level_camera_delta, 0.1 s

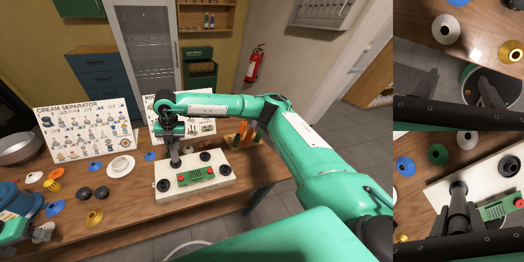R -100 425 373, 0 100 1, 100 0 0, 33. L -506 521 64, 0 100 0, 91 0 42, 74. Base. Head -15 42. Camera 616, 0 67 74, 100 0 0

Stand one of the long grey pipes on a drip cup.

R500511500500500500491 L500500500 B500500500
